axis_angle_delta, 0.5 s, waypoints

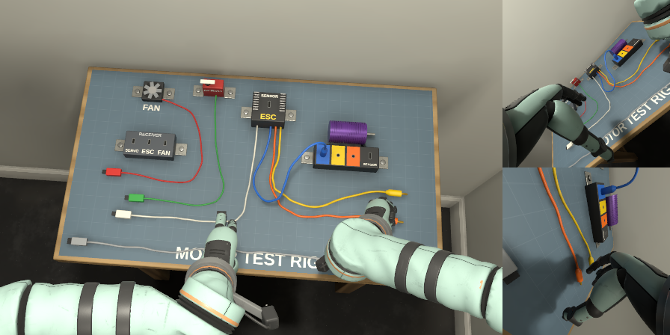R 546 -228 28, -16 -56 -81, 99 -8 -14, 46, tips 13 -1 103, 13 78 103, 5 37 62. L 472 54 157, 0 0 -100, -100 0 0, 81, tips 13 10 103, 18 -89 104, 3 -90 105. Base. Camera 343 9 979, 31 1 -95, 3 -100 -1

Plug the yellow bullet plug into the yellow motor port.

right position: 4.9 -0.9 1.4; rotation: -0.14 -0.99 -0.02 5.3; gripper: 1.9; thumb: 0.1 1.8 -1.2; index: 0.1 -1.8 -1.2; middle: 0.0 0.0 -0.1
left position: 0.0 0.0 0.0
base: 0.0 0.0 0.0
